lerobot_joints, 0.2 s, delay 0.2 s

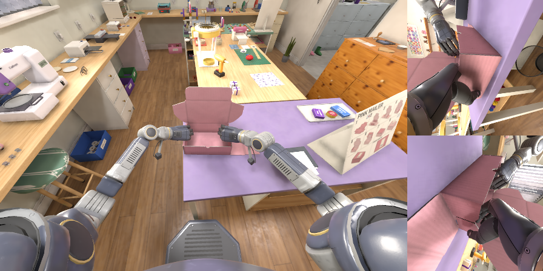R joints 62 45 -92 94 55 -33 -82, 572 -144 855, 80 -9 -59, 6 100 -7, 27, tips 15 23 124, 21 65 126, 4 65 125, -12 64 121, -28 67 109. L joints 42 38 -66 77 75 -51 -103, 582 78 828, 65 -16 -75, 13 99 -9, 3, tips 13 -36 123, 20 -53 125, 3 -54 125, -12 -55 121, -28 -56 109. Torso joints 568. Base. Head -2 51. Camera 106 -3 1423, 62 -2 -78, -3 -100 0
{"right_j1.pos": 62.3, "right_j2.pos": 44.8, "right_j3.pos": -91.5, "right_j4.pos": 93.9, "right_j5.pos": 55.3, "right_j6.pos": -33.4, "right_j7.pos": -81.6, "right_grip.pos": 28, "right_thumb_x.pos": 15.0, "right_thumb_y.pos": 23.2, "right_thumb_z.pos": 124.4, "right_index_x.pos": 21.1, "right_index_y.pos": 65.0, "right_index_z.pos": 125.7, "right_middle_x.pos": 4.5, "right_middle_y.pos": 64.6, "right_middle_z.pos": 125.3, "right_ring_x.pos": -12.2, "right_ring_y.pos": 64.3, "right_ring_z.pos": 121.2, "right_little_x.pos": -28.1, "right_little_y.pos": 67.0, "right_little_z.pos": 109.1, "left_j1.pos": 41.6, "left_j2.pos": 37.8, "left_j3.pos": -65.8, "left_j4.pos": 76.9, "left_j5.pos": 75.3, "left_j6.pos": -50.7, "left_j7.pos": -102.8, "left_grip.pos": 3, "left_thumb_x.pos": 13.0, "left_thumb_y.pos": -35.8, "left_thumb_z.pos": 123.3, "left_index_x.pos": 20.3, "left_index_y.pos": -53.4, "left_index_z.pos": 125.2, "left_middle_x.pos": 3.0, "left_middle_y.pos": -54.0, "left_middle_z.pos": 124.8, "left_ring_x.pos": -12.1, "left_ring_y.pos": -54.7, "left_ring_z.pos": 121.4, "left_little_x.pos": -28.0, "left_little_y.pos": -56.0, "left_little_z.pos": 109.4, "t1.pos": 567.7, "forward.pos": 0.0, "left.pos": 0.0, "turn_left.pos": 0.0, "pan.pos": -1.6, "tilt.pos": 51.3}

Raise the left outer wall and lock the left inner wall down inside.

{"right_j1.pos": 65.4, "right_j2.pos": 48.1, "right_j3.pos": -88.7, "right_j4.pos": 102.8, "right_j5.pos": 56.9, "right_j6.pos": -42.1, "right_j7.pos": -75.8, "right_grip.pos": 40, "right_thumb_x.pos": 15.0, "right_thumb_y.pos": 18.9, "right_thumb_z.pos": 124.4, "right_index_x.pos": 21.2, "right_index_y.pos": 74.2, "right_index_z.pos": 125.7, "right_middle_x.pos": 4.5, "right_middle_y.pos": 75.1, "right_middle_z.pos": 125.3, "right_ring_x.pos": -12.2, "right_ring_y.pos": 75.6, "right_ring_z.pos": 121.3, "right_little_x.pos": -27.7, "right_little_y.pos": 77.1, "right_little_z.pos": 109.2, "left_j1.pos": 41.4, "left_j2.pos": 37.1, "left_j3.pos": -66.0, "left_j4.pos": 76.1, "left_j5.pos": 74.7, "left_j6.pos": -49.3, "left_j7.pos": -104.0, "left_grip.pos": 0, "left_thumb_x.pos": 18.3, "left_thumb_y.pos": -74.4, "left_thumb_z.pos": 101.9, "left_index_x.pos": 19.3, "left_index_y.pos": -29.1, "left_index_z.pos": 112.4, "left_middle_x.pos": 4.7, "left_middle_y.pos": -41.8, "left_middle_z.pos": 118.2, "left_ring_x.pos": -11.5, "left_ring_y.pos": -49.8, "left_ring_z.pos": 119.5, "left_little_x.pos": -26.5, "left_little_y.pos": -53.8, "left_little_z.pos": 108.6, "t1.pos": 567.2, "forward.pos": 0.1, "left.pos": 0.1, "turn_left.pos": 0.0, "pan.pos": -1.6, "tilt.pos": 51.3}
